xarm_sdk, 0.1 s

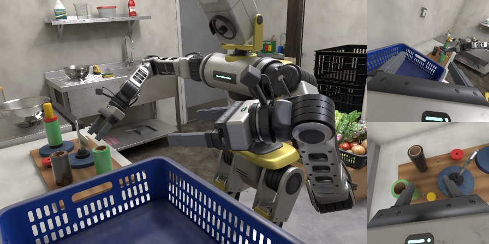R 480 -293 145, 75 5 -66, 6 -100 0, 72. L 440 308 334, 51 -84 -16, -85 -53 5, 110. Base. Camera 709 745 522, -48 -82 -33, -85 52 -6
right.set_servo_cartesian([480.0, -293.4, 145.4, 179.8, -48.9, 3.8])
right.set_gripper_position(554)
left.set_servo_cartesian([439.6, 307.8, 334.4, 163.2, -80.1, -41.7])
left.set_gripper_position(850)
base.move(0.0, 0.0, 0.0)

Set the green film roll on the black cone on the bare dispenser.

right.set_servo_cartesian([477.3, -247.8, 160.1, 180.0, -48.3, 8.2])
right.set_gripper_position(635)
left.set_servo_cartesian([439.6, 307.9, 334.3, 163.3, -80.1, -41.7])
